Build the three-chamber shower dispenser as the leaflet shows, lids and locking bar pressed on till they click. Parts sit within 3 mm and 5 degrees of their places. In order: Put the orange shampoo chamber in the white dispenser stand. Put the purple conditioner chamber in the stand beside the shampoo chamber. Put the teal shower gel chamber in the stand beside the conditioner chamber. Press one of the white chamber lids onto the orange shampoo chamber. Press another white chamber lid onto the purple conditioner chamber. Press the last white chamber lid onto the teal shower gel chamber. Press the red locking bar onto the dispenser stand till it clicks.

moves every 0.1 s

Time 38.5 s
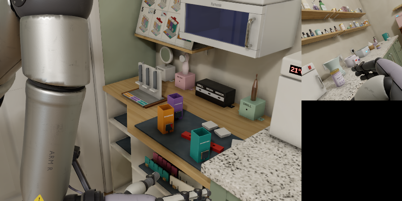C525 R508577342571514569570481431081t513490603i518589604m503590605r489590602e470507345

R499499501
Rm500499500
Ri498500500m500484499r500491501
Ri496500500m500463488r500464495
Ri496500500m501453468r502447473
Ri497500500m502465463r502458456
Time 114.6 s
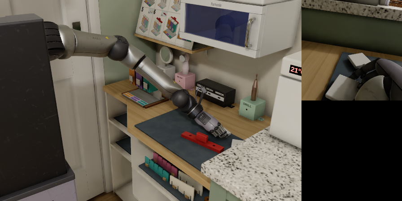C525 R564648497560575526540500408027t513511604i512564605m505537560r492534553e467573519

R499480500500494499500i503477494r500500498
R499465501500488499500m500500497r500500498
R498452501500483500500r500500498
R493446505500479500500e498453510
R487447510500477500500m500500498r500501498e491459513
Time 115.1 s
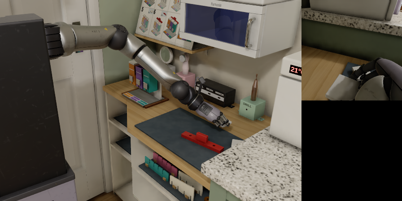C525 R563636498556575535554500416026t513512605i513564605m505537556r492534550e467562522

R478454520500475500500e481470518
R471462530500474500500e474481521
R465470538501474500500m500501498r500501498e469488523
R461476544501474500500
R459479547501474500500
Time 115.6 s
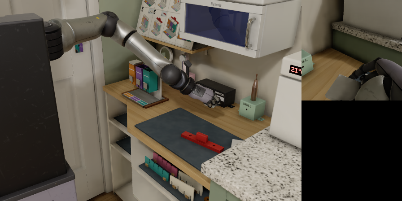C525 R553622509541575552578500438027t513512605i513564605m505538553r492536547e458553530

R457481549500473500500
R457482549500473500500
R456483550500473500500e466494514
R457483550500473500500e467494512
R457483550500473500500e469494510
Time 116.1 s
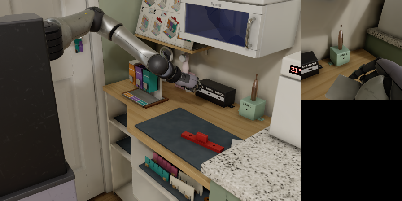C525 R536615529521575563595500468027t513512605i513564605m505538553r492536547e445550536

R457482549500473500500e470493508
R457482550501473500500e471492507
R456483550500473500500e473491505
R457482550500473500500e474491504
R457483550500473501500e476492503
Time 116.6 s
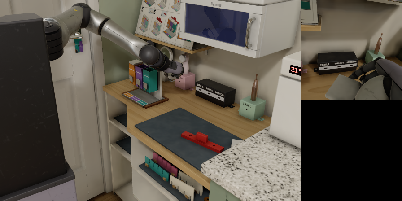C525 R520609548498575566600500503027t513512605i513564605m505538553r492536547e433547539

R457482550500473501500e477492502
R457483551501473501500e477493502
R456484551501474500500e479495501
R457490550501474500500
R458497548500475500500
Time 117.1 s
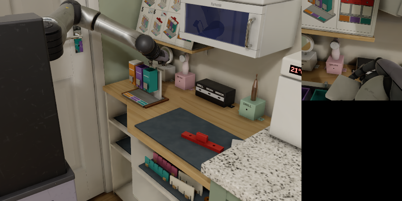C525 R503603568476575561593500537027t513512605i513564605m505538553r492536547e424545540

R463505544500478500500
R467511538500481500500
R474514530500485500500
R480513522500489500500e499510501
R487509514500493500500e501510501
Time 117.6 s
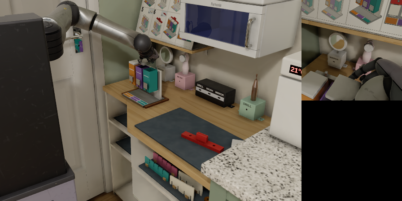C525 R491607582461575553581500559027t513512605i513564605m505538553r492536547e422546540

hold
R496501503501498500500
Rt503525494r500501500
hold
hold
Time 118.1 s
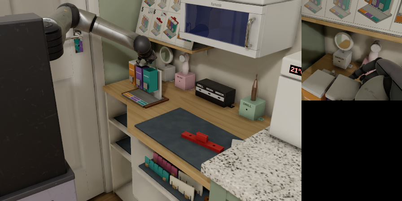C525 R489608584459575552579500562027t514512605i513564605m505538553r492536547e422548540

hold
hold
R500499498
R501499498
hold
hold
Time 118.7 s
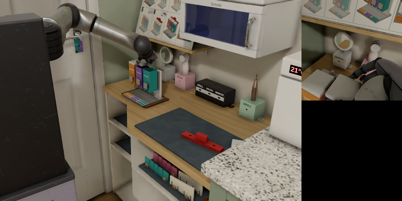C525 R490608584459575552579500562027t514512604i513564605m505538553r492537547e422548540

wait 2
R500501499
R500503499499499500500
R500505499
R500506499
R500507499
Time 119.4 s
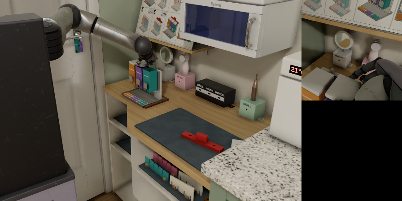C525 R490610584459575551578501562027t514512604i513564605m505538553r492537547e423549540

R499507499
R499507499
R499507499
R499509499
R499510500
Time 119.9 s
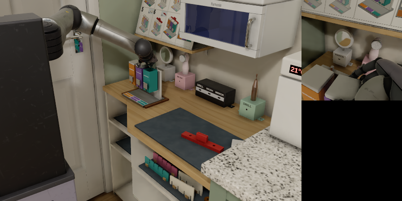C525 R490611584459575552578500562027t515512604i514564605m505538553r492537547e424550540

R499512500t499524495
R499514500
R499498501
R498497500499500500500
hold
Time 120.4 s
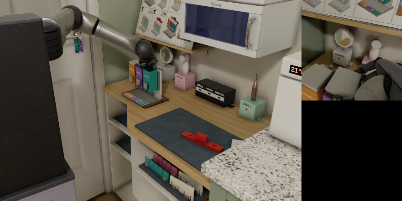C525 R490612584459575552578500562021t516516604i514562605m505538553r492537547e424550540

hold
Rt500522494i502479494
hold
R498502499499501502500
R497504500499504504500
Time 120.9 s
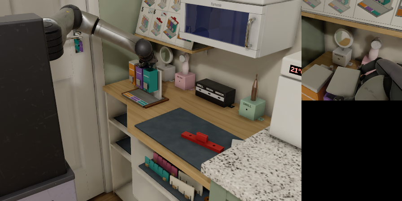C525 R490612584459575552578500562020t515517604i515560605m505538553r492537547e424549540

R496506500499507507500
R495508500499509508500
R494511500498509509500
R494513501498508508500
R500500501500499499500
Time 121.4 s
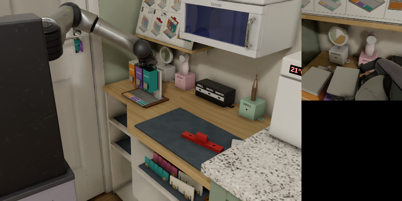C525 R490612584458571556584507553019t513518604i517560605m505538553r492537547e424547540

hold
R500500502
hold
hold
hold
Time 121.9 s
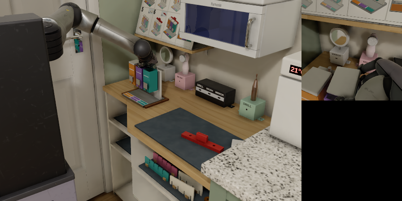C525 R490612584459572555583504556019t514517604i516560605m505538553r492537547e424547540

hold
R498503500499502502500
R496505500499505503500
R495507500498508505500
R494509500498509505500
R494512501497508505500
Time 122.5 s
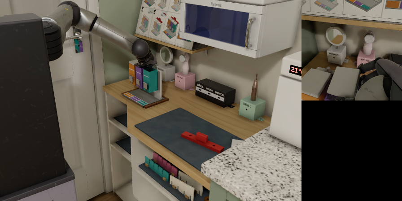C525 R490612584460571558586508550019t512518604i517560606m505538553r492537547e423546540

R494514501497507504500
R500500501500499499500
hold
hold
hold
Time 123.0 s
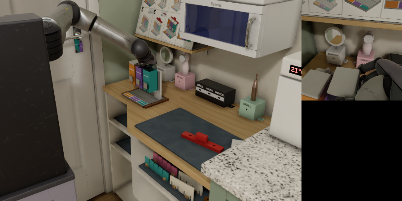C525 R490612584461571558587507550019t512517604i516560605m505538553r492537547e423546540

hold
hold
R498502500499500501500
R498503500498502502500
R497505500497503504500
R496508500496505505500
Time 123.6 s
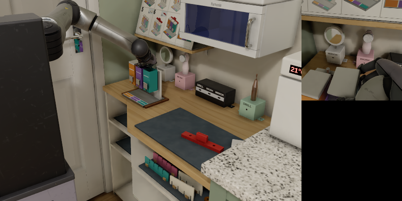C525 R490612584460571558587509548019t511517604i517560606m505538553r492537547e423545540

R495510500496505505500
R495512500496505505500
R494515500496504505500
R500500501500499499500
R500500502
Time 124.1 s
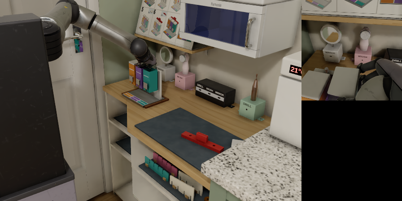C525 R490612584461570559589512544019t511518604i518560606m505538553r492537547e422544540

hold
hold
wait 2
R499499500500500500500
hold
hold
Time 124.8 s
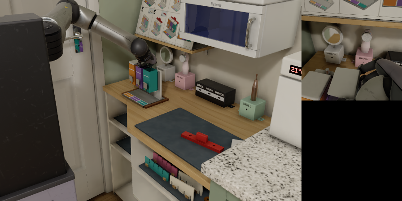C525 R490611584461571559588510546019t510517604i516559605m505538553r492537547e422544540

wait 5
Rt504521494
Rt503513498i499487497m500499502r500499502
Rt503495501i497506501m500500505r500498505
Rt502483500i498519500m500498507r500499506
Rt502481500i497522499m500499507r500498506
R500501499t501486499i498522498m500500505r500499504
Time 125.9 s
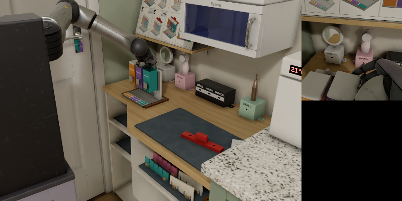C525 R490611584461571559588510546039t512504605i514574606m505536560r492535553e422544540

Ri499507499
Rt500499500i500501500
Ri500497500
Ri500498500
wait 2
R499499500498497497500
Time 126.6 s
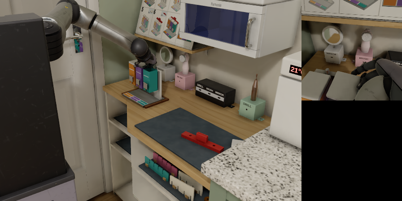C525 R490612584461571559588511546047t512499605i513580605m505537562r492534555e422544540

R498498501496494494500
R497497502494490490500
R496496502493489488500
R496495502493489487500
R496495502494490489500
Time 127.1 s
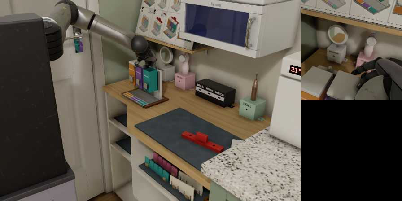C525 R490611585464579550584504554047t512499605i513580605m505537562r492534555e420545540

R497497502496493492500
hold
hold
hold
hold
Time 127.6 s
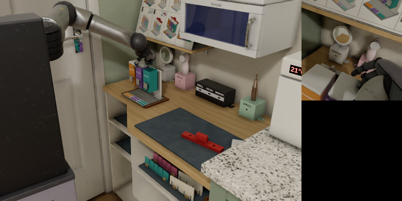C525 R489611585466583544580501559047t512499605i513580605m505537562r492534555e419546540

R499498499t500508500i500493501
Rt500511500
R498498498501499500500i500494500
Rt500503500i500497500
R498498498t500502500i500497500
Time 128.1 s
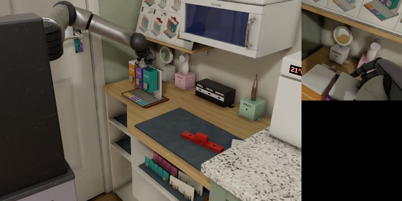C525 R489610585466583545580500560034t512509605i513572606m505537562r492534555e419546540

Rt501500500
R499498498t500505500i500494500m500500498r500500498
R499498498t500499500i500500499m500499500r500500501
Rt500505500i500495500m500500499r500500499
R499499498t500499500i500501500m500500501r500500501
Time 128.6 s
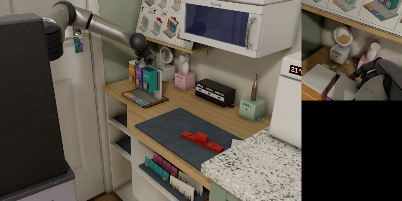C525 R489610585466583545580500560028t513512605i513568605m505537562r492534555e418546540

Ri500500501
Rt500498500i500501500
Ri500499500
R499499499
hold
R501500500500501499500
R502501500
R502502500
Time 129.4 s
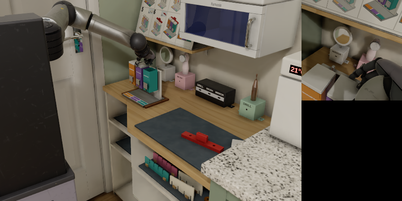C525 R489610585467583545580500560030t513510605i513569606m505537562r492534555e418546540

R501503499
hold
R500501499
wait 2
Rt500504500i500496500
Rt500505500i500495500
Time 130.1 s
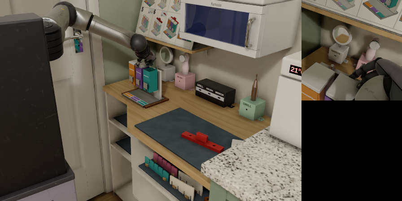C525 R489611585467583545580500559029t513511605i513567606m505537562r492534555e419546540

Rt500501500i500495500
Rt500506499i500493499
Rt501518496i502482496m500500498r500500498
Rt502530492i503472492m500500497
Rt503532491i504471491r500500497
R499501499t503533490i505469489m500500497
R499504499r500500498
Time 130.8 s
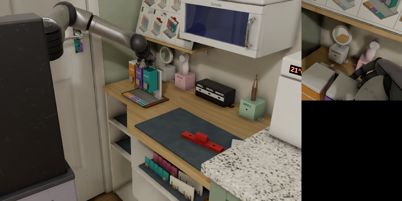C525 R489611585467583545581500559026t513513604i515565606m505537559r492534552e419546540

R499506500m500500497r500500498
R498507502i497469489r500500498
R497509502
R498511502t503533490m500500498r500500498e502510501
R499514501
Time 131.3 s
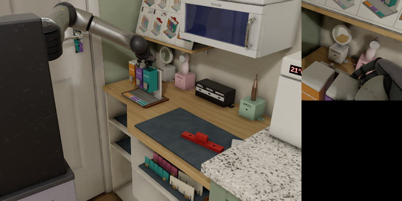C525 R489612584467583546581499559025t514513604i513564605m505537556r492534550e419547540

R500500501500500500500
R499499501m500501498r500501499
hold
hold
Rt500533490r500501499
hold
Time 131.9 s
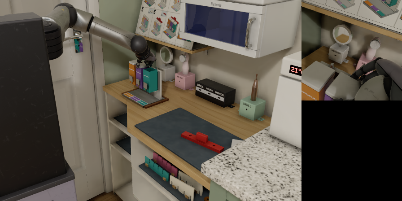C525 R489612585467583546580499560026t515512604i512564605m505538553r492535548e419548540

Rt500527493i504475493
R499500500499501500500t500510499i501490499
Rt500499500i499500500r500499501
Rt500498500i499502500
R498500500500500500500t500497500i500503500
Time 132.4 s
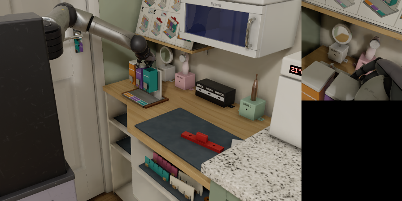C525 R489612585467583545581500559030t515510604i512567605m505538553r492535548e419547540

Rt500497500i500504500
Rt499495500i500505500m500499504r500500503
Rt498498500i500503500m500500505r500499505
Ri501501500m500500505
R500499499m500500505r500500504
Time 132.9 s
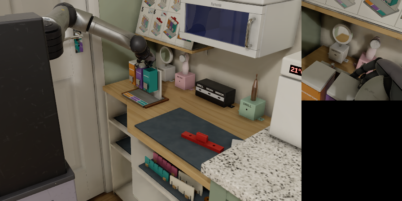C525 R489612585467583545581500559036t514506604i512571605m505537558r492534553e419547540

Rt499501500m500499504
Rr500500502
hold
Rm500500501
hold
R499498499t500497500i500504500
R499490499
R499480498
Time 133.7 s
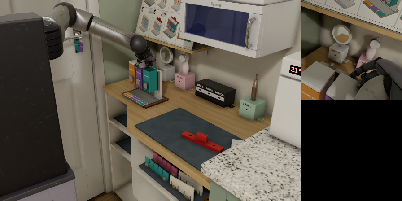C525 R489611585467583545581500559038t513505605i513574605m505536562r492534555e419547540

R501466494500501500500
R506457487500503500500
R517466473501506500500
R528484459502510500500
R537503448502512501500e526501500
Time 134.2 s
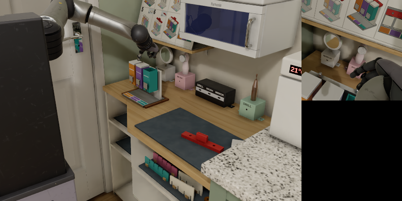C525 R494601577470582548584499554039t513504605i513575605m505536562r492534555e419540539

R541515443502514501500e531511501
R542520442502514501500
R542523441502514500500
R543523441502514500500
R543523441502515500500
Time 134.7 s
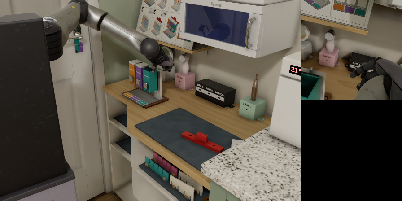C525 R511608555479581555593499537039t513504605i513575605m505536562r492534555e432544539

R543523441502515500500
R543523441502515500500e548518487
R542524441502514500500
R543523442502515500500
R543523442502515500500
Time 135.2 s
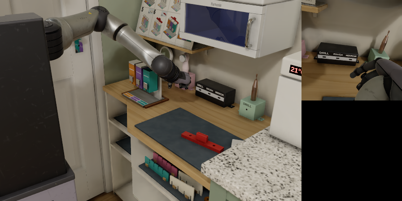C525 R528618533490579560598499519039t513504605i513575605m505536562r492534555e451550534

R543523441501515500500
R542523441501515500500
R542523442502514500500
R542523442502515500500
R542523442502515500500
